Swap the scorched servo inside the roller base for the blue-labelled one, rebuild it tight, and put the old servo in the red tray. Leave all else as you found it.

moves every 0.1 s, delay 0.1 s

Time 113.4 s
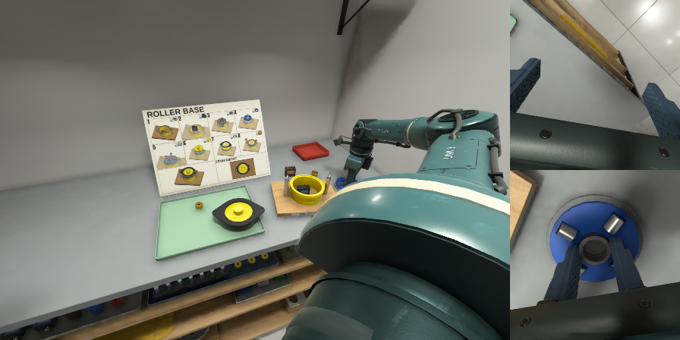C534 R586618395500600500564500577032e586538324 L403544275500600500433500426110e383522210 E452535

R496470498
R495470498
R493473498e506499494
R494480498e504500496
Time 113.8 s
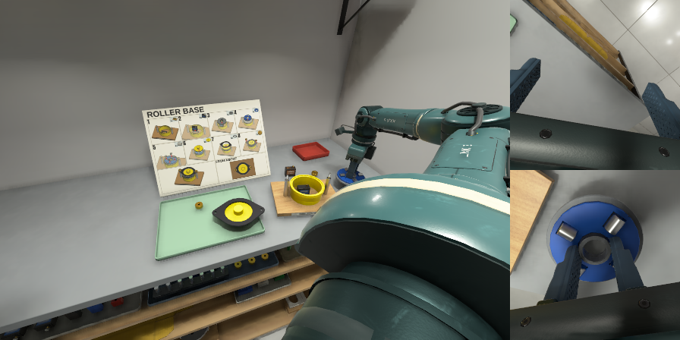C534 R584607395500600501564499577032e588534321 L403544275500600500433500426110e383522211 E452535

R495487498
hold
R499498500
hold
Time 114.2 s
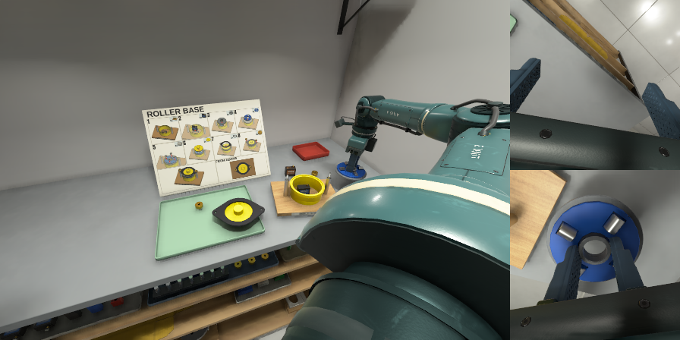C534 R582600394500600500564500577032e590534320 L403543275500600500433500426110e383522211 E452535

hold
R496492499
R491484497
R483475493
